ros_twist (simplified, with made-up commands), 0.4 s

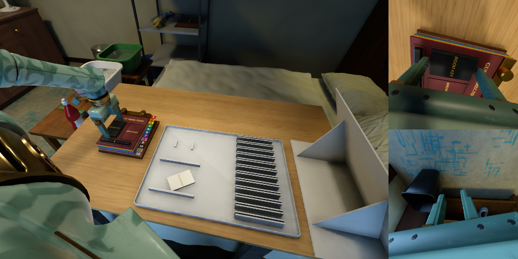R 23 -442 456, 10 -41 -91, 79 59 -18, 30. L 327 624 853, 3 -3 -100, 89 46 2, 93. Base. Head 39 46. Camera 134 51 1361, 54 44 -72, 63 -78 0

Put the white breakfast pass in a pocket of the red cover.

right_twist: {linear: {x: 0.000, y: 0.000, z: 0.000}, angular: {x: 0.00, y: 0.00, z: 0.00}}
right_gripper: {position: 0.030}
left_twist: {linear: {x: 0.000, y: 0.001, z: 0.021}, angular: {x: 0.00, y: 0.00, z: 0.00}}
left_gripper: {position: 0.093}
cmd_vel: {linear: {x: 0.000, y: 0.000}, angular: {z: 0.000}}
head: {pan: 0.00, tilt: 0.00}
